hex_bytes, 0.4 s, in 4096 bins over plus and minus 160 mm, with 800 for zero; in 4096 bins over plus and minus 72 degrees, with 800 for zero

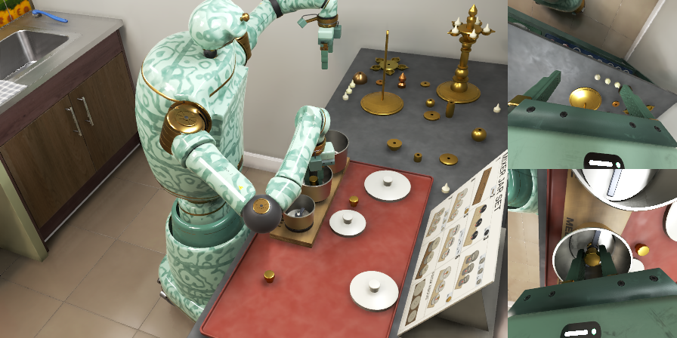R 82 987 1122, 0 100 0, 100 0 10, 26. L 177 874 1642, 0 100 0, 25 0 97, 110. Base. Camera 1061, -6 63 77, 100 9 0

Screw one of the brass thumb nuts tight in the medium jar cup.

803803821800800800FDD7EB78D8068198148395D1800800800
